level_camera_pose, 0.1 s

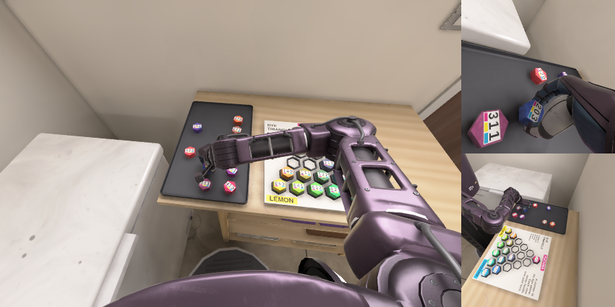R -74 503 302, 0 100 0, -58 0 82, 31, tips 13 17 105, 20 61 105, 6 61 105, -8 34 52, -18 33 47. Base. Camera 1386, 0 82 57, 100 0 0
R481626326500600500442500582031t500500500i500500500m500500500r500500500l500500500 B500500500

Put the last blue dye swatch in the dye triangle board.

R486618327500600500440500580016t501514497i499493498m500493498r500500498l501500499
